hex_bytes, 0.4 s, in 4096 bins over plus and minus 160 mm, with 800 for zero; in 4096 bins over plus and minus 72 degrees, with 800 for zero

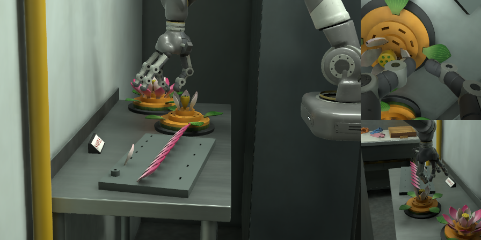R -19 373 1908, -5 100 -2, -90 -5 -44, 12, tips 0 -19 176, 30 110 168, 0 16 178, -30 110 168. Base. Camera 527, 1 25 97, 100 -2 0

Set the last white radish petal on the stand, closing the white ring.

B75AE07C47FB8214FEEA480080080080086D7A780080080080085A7AF800800800
